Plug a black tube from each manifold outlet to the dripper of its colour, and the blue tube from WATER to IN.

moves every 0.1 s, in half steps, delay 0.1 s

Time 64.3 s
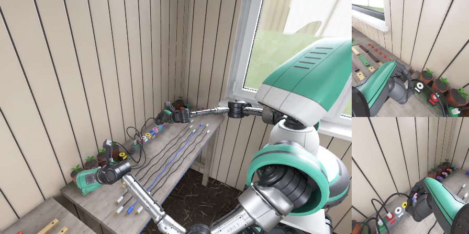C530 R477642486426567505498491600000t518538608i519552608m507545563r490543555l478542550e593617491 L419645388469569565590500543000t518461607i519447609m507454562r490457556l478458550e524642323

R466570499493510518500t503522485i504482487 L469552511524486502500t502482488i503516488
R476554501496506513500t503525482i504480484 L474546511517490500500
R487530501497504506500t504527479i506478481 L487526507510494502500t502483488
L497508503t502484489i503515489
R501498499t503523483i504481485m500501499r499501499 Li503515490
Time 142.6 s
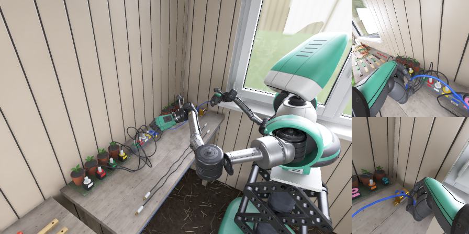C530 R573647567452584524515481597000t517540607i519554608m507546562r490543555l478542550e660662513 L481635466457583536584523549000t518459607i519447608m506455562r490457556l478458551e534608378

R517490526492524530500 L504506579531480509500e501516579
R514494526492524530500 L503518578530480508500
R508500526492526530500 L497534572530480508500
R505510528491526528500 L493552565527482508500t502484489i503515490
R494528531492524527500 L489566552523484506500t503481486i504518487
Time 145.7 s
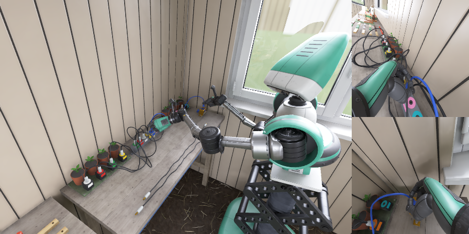C530 R562657588429558540555509583000t517540607i519554608m507546562r490543555l478542550e648663507 L468656503436558551566506575000t518459607i519447608m506455562r490456555l478458550e546620420

R500514500 L500512500m500500501l501500501
R501514499 L500514500r500500501
R501516499 L501518499
R500518500t503518488i504484489 L500518500t503482487i504517488
R499518501t503520486i504481487 L499514501t503480485i504519486
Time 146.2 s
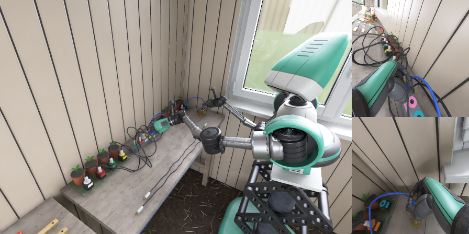C530 R562659588429558540554509583000t517540607i519554608m507546562r490543555l478542550e649663506 L468658503436558551566506575000t518459607i519447608m506455562r490456556l478458551e547621420

Rt504523483i505479485 Lt504477482i505521483
Rt505525480i506477482 Lt504475480i506523481
Rt505527477i506475479 Lt505473477i506525478
Rt505528476i506475478 L499510501t505472476i506526477
R496516501 L497516503
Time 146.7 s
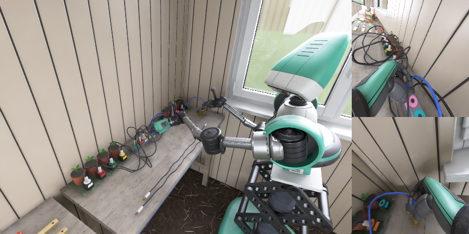C530 R562660588429558540554509583000t517541606i519554607m507546562r490543555l478542550e649664506 L469659503436558551566506575000t518459606i519447608m506455562r490456556l478458551e547621420

R494524503 L497522503
R493530504 L494528503
R494536506 L494532503
R494540506 L493532504i506526477
R494544506 L493536504
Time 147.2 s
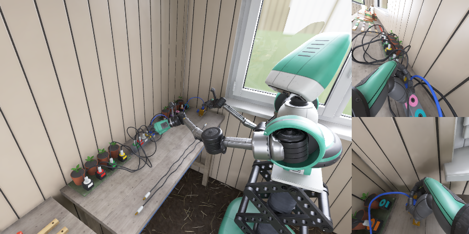C530 R562661588428556541554509584000t518541606i519554607m507546562r490543555l478542550e649663506 L468660503436557551566506575000t518458606i519446608m506455563r490456556l478458551e548622422

R494546506 L493540504
R493542507 L491542503
Rt505527478i506475480
Li506527479
R493540507
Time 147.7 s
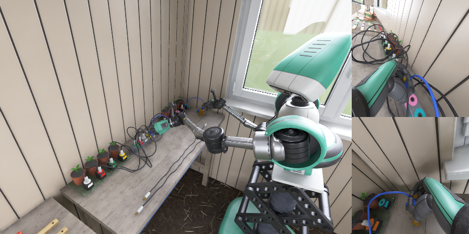C530 R562662588428556541554509584000t518541605i519554606m507546562r490543555l478542550e649664505 L468661504436557552566506575000t519458605i520446607m506455563r490456556l478458551e549622423

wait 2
R493528507t504525481i505477483m500499501r500499501l501500501 L493528501t504476481i505524482m500500501r500501501l501501501
R493514507t502512492i502489493m500499505r500498504e503498506 L493516501t501489492i502512492m500501505r500500503l500500502
R493504507t500496500i499505500m500497508r500498507l501498505e501498507 L493506501t499506500i499495500m500499507r501504506l501503505
R496496504t499489501i498512501m500499507r500498508l501498508e501498504 L494498500t499513502i498489501m500501509r500503508l501502504
R509492494t499488502i497513502m499500506r500499503e510502496 L507494490t499514504i498487502m500501507l500501503
